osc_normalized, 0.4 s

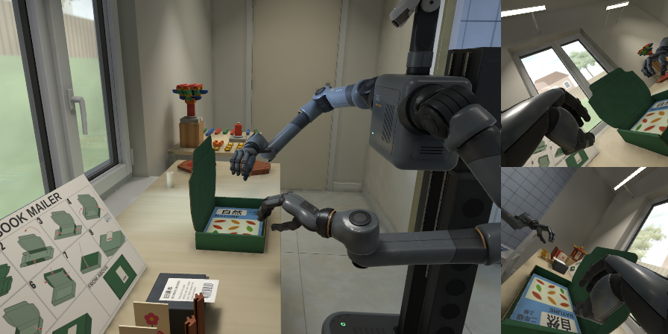R 555 -187 846, 13 64 -76, 30 71 64, 27, tips 17 25 124, 25 68 125, 6 69 124, -15 69 121. L 451 256 875, 68 -38 -63, -55 30 -78, 20, tips 17 -29 123, 25 -65 125, 6 -65 124, -14 -65 121. Base. Camera 467 1025 1242, 5 -96 -29, -100 -6 1

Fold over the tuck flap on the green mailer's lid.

[0.094, -0.063, 0.042, 0.346, 0.200, -0.208, 0.42, 0.000, 0.000, 0.000, 0.000, 0.000, 0.000, 0.000, 0.000, 0.000, 0.000, 0.000, 0.000, 0.174, -0.194, 0.118, -0.092, -0.030, 0.206, 0.57, 0.000, 0.000, 0.000, 0.000, 0.000, 0.000, 0.000, 0.000, 0.000, 0.000, 0.000, 0.000, 0.000, 0.000, 0.000]
